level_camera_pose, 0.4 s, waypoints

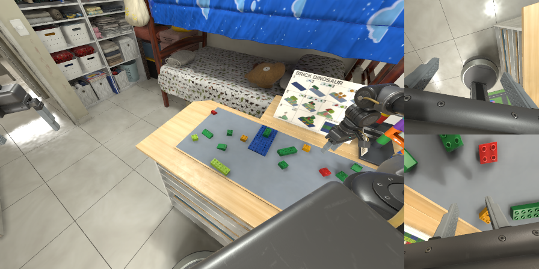R 596 567 455, 0 100 0, -96 0 -28, 47. L -469 295 294, 0 100 0, 90 0 44, 110. Base. Head -26 46. Camera 655, 0 72 70, 100 0 0
R649642364500600500404500472047 L383574324500600500590500544110 B500500500 E500500

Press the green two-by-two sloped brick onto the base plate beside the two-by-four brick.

R672643353500600500413500549047
